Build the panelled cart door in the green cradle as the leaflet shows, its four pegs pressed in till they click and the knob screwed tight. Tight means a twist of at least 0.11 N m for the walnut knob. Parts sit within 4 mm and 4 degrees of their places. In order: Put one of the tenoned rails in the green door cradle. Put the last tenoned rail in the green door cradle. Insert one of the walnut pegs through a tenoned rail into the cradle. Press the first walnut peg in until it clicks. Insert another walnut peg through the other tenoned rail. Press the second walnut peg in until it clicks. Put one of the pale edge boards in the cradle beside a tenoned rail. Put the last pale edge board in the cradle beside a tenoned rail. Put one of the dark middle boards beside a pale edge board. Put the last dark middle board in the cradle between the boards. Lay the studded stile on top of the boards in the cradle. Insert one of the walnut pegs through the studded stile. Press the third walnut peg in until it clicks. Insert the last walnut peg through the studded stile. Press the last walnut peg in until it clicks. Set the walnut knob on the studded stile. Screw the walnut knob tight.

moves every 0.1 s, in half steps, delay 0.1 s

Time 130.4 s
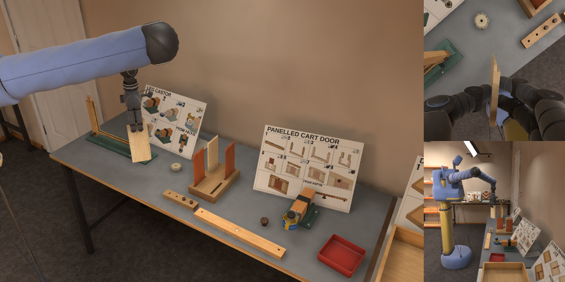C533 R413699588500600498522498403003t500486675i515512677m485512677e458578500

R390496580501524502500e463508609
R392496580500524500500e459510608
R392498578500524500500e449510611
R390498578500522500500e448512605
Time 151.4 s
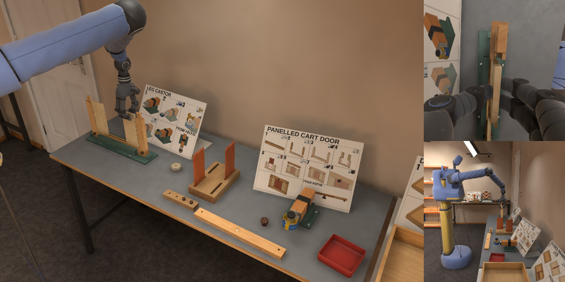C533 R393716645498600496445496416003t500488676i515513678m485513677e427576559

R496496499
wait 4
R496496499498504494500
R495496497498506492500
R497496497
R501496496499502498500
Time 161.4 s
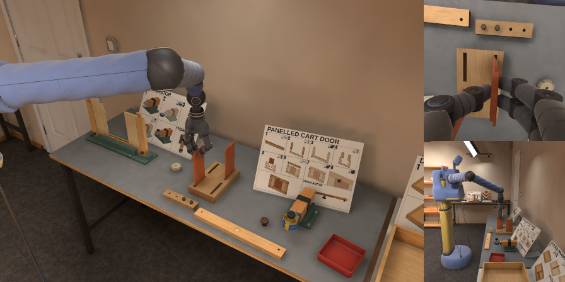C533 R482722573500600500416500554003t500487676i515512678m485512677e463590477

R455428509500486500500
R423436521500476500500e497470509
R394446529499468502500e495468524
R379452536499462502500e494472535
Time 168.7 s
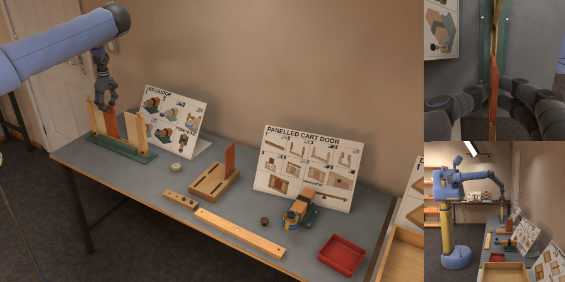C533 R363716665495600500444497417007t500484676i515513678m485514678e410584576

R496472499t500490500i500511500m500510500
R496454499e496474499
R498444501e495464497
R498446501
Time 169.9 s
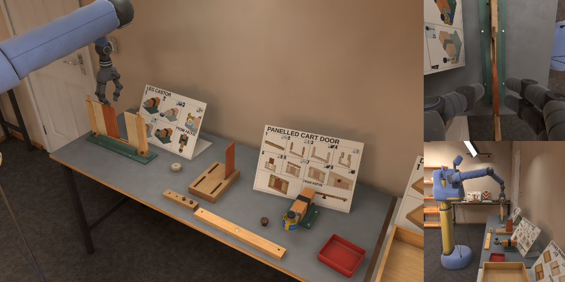C533 R373702660496600500436498423029t500473676i515525678m485525678e418574567

R617476436498534499500e565492423
R614478439498536499500e560494422
R614482439498536499500e558498420
R615488437499534498500e552500422
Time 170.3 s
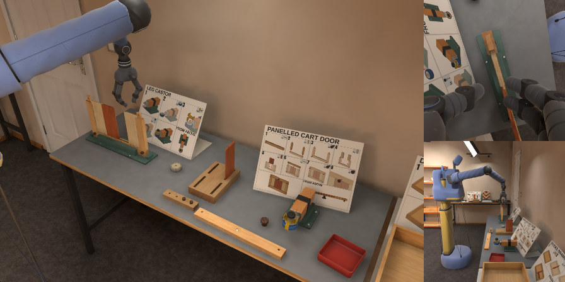C533 R402697644496600501416497445029t500473676i515525678m485525678e437571544

R619492436499534498500
R620494433498534499500
R619496436498534499500
R615496437497534497500e534508432
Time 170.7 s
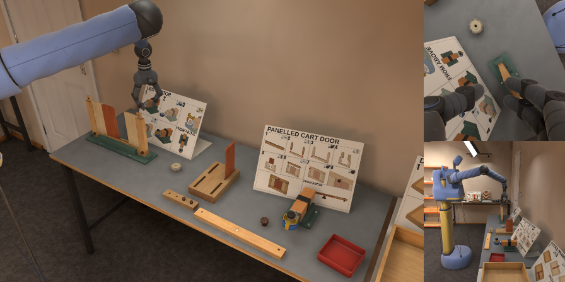C533 R428696630496600501405497468029t500473676i515525678m485525678e448573526

R615496437499536496500e529508437
R617496436499536496500e528512438
R617498436498534499500e524516441
R617500436499534498500e522516446
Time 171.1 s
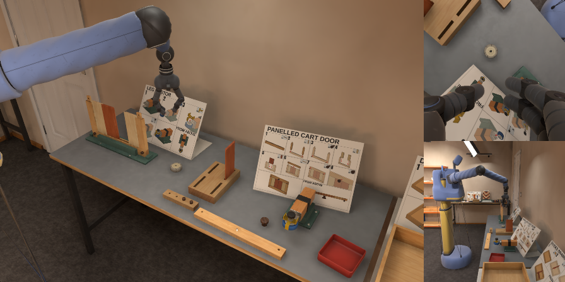C533 R451696618498600501400498491029t500473676i515525678m485525678e453574515

R617506436499536498500e519522453
R617512436499536496500e516524462
R615520437499534496500e513526467
R614524439499534496500
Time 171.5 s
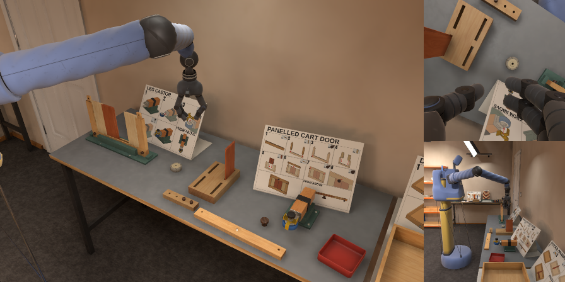C533 R477698605498600501402498517029t500473676i515525678m485525678e457577502

R611532438499534496500
R611536438499536498500
R611540438499536498500e505540503
R603538445499532496500
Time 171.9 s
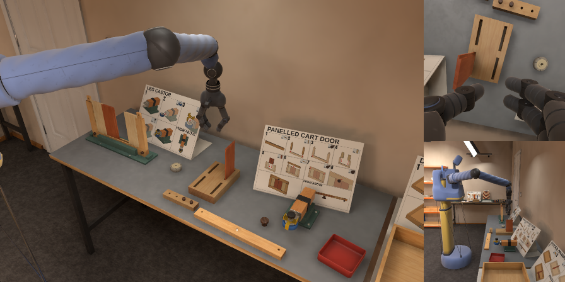C533 R505706590498600501411498545029t500473676i515525678m485525678e460585496

R563522465499520496500
R517504489
R496494501
hold
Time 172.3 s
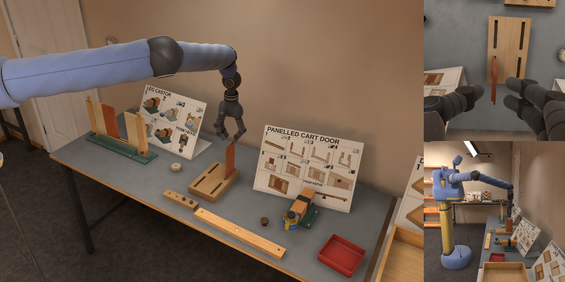C533 R517711584499600500417499556029t500473676i515525678m485525678e460588496

hold
hold
hold
hold
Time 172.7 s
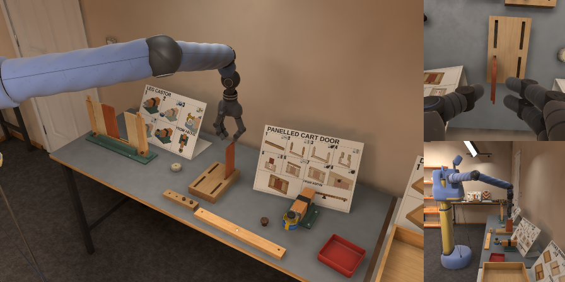C533 R516710584500600500417500555029t500473676i515525678m485525678e460588496

R496496501
hold
hold
hold
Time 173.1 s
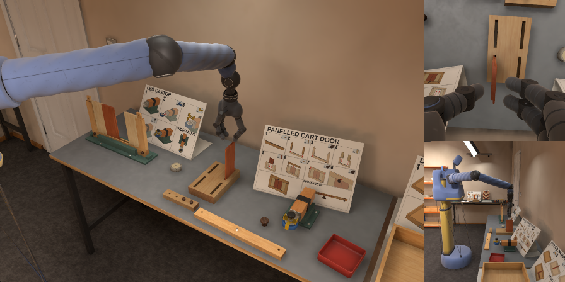C533 R516711584500600500417500555029t500473676i515525678m485525678e460588496

R498516499t500505500i500495500m500496500
R498538501
R498548501t500501500i500499500m500500501
R499548502t500505499i500495499m500496499
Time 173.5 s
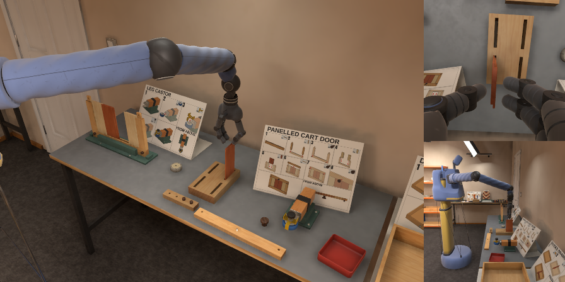C533 R517718584499600500417500555022t500477676i515522678m485522678e460592499

R499544502501498498500t500501500i500499500m500498500
R498542499t500504499i500496499m500496499
R498524499t500499500i500501500m500500501
hold
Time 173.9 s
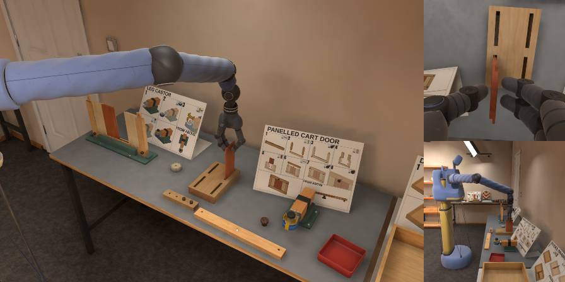C533 R517726585500600500416500555017t500479676i515519678m485520678e460596500

Rt500498501
R497494497500500500500
hold
Rt500504500i500496500m500495499
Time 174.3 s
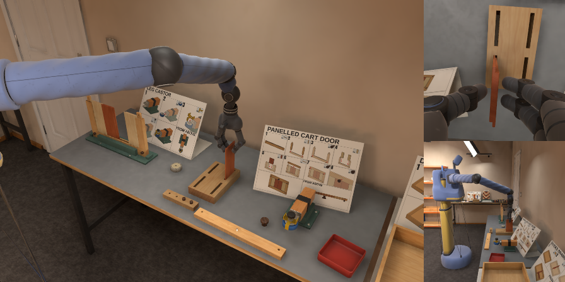C533 R517727584500600500416500555021t500478677i515521678m485521679e460597500

Rt500505500m500494499
Rt500505500i500496500m500494499
Rt500505500i500496500m500495500
Rt500505500i500496500m500496500
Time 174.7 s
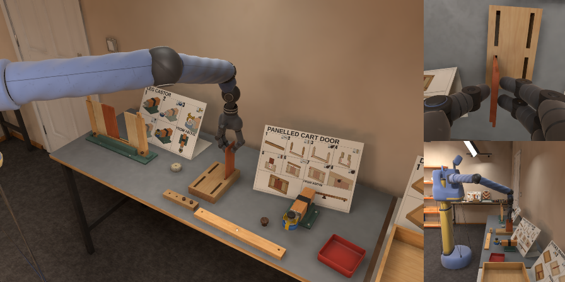C533 R517727584500600500416500555010t500483677i515516678m485515678e460597500

Rt500505500i500496500m500496500
Rt500500499i500495500m500501500
Rt500504498i500497499m500497499
Rt500513494i500492496m500490496
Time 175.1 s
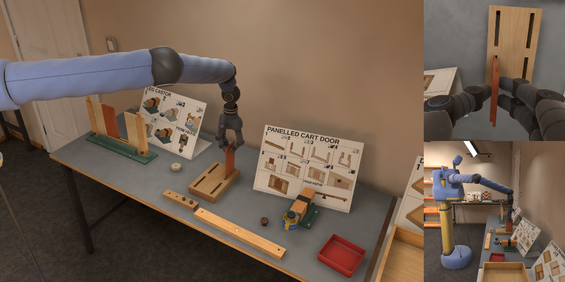C533 R517727584500600500416500555006t500484677i515513678m485514678e460597500

Rt500522490i500487493m500484493
Rt500523489i500484493m500482492
hold
Ri500484493
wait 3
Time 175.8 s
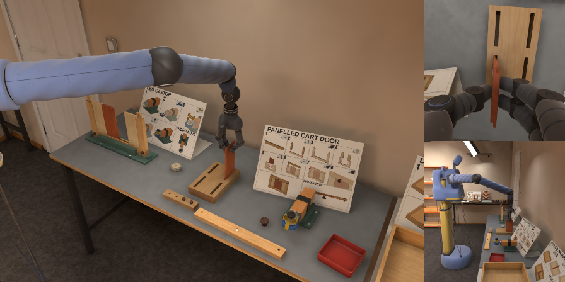C533 R517727584500600500416500555003t500487676i515513677m485513678e460597500

hold
R496494499
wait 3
R498466499
R493438498500498500500e499472498
R476422495500492500500e500458487
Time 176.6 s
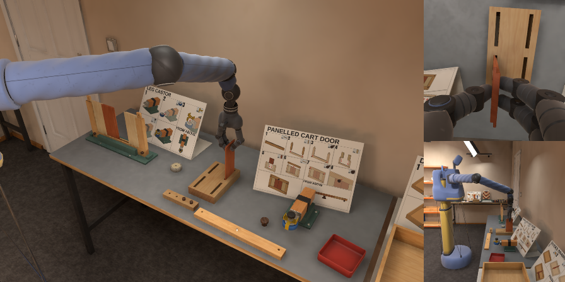C533 R517722584500600500416500555003t500487676i515513677m485513678e460596499

R450424492500486500500e502458479
R417430487498474501500
R388440481499464502500
R373442481499460502500
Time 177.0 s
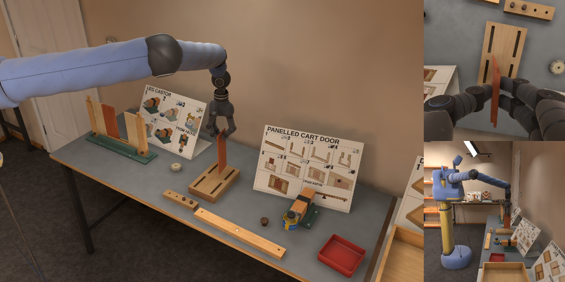C533 R501707582501600500408501538003t500487676i515513677m485513678e461583486

R372442483499458502500
R372440492497456503500e497466476
R372440498497456505500e495464489
R372440511497458505500e493464504
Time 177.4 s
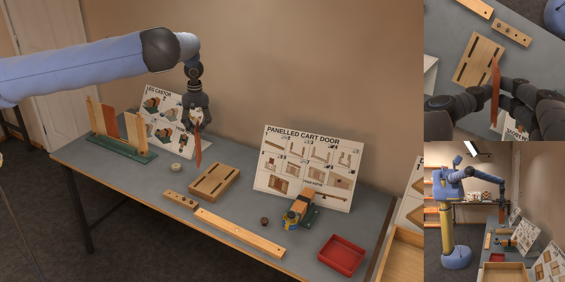C533 R475694580501600500400501508003t500487676i515513677m485513678e461575478

R373442521497458505500e492468521
R375440535497456505500e488466539
R379442542497456503500e487464548
R381442550499458502500e483464561
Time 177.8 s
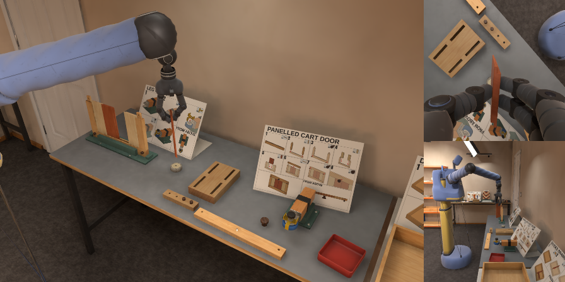C533 R452684585500600499402500480003t500487676i515513677m485513678e459569481

R381442556499458504500e479464571
R382444558497458505500e475462576
R384444559499458502500e464442582
R384444559499458502500e453428583
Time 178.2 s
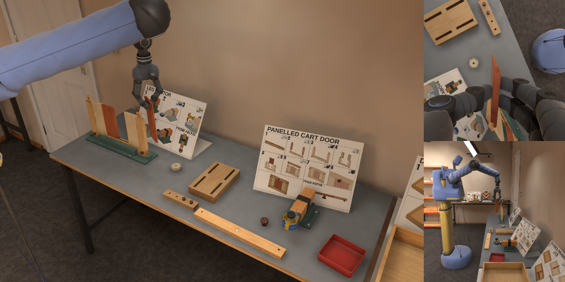C533 R428673596499600498413498451003t500487676i515513677m485513678e454559495

R385444563499458502500e450434584
R392452571499458502500e451458589
R397458582499458502500e447470597
R407468596499456504500e443478602
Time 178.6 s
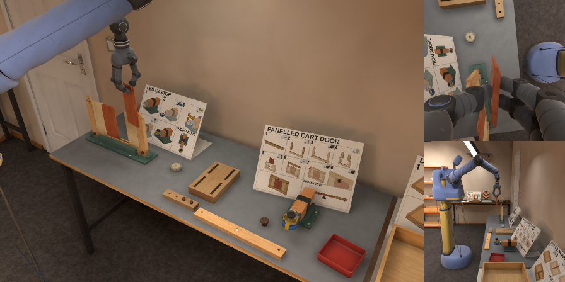C533 R404662610500600497433497426003t500488676i515513677m485513678e443545514

R419478607501456504500e435484607
R430486616501458502500e428490611
R437494621501460502500e423498612
R442500621501460502500
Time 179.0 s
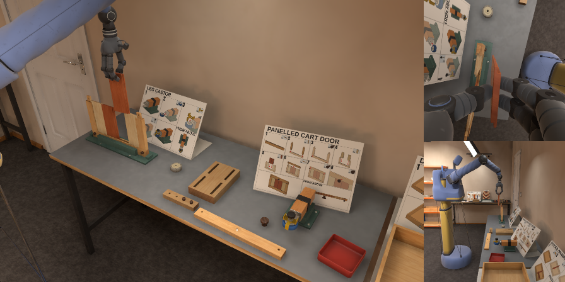C533 R388658634499600495459495409003t500488676i515513677m485513678e429540538

R449510611502462501500
R466538570502476499500
R487564527
R500578500504498499500t500520490i500483493m500482492
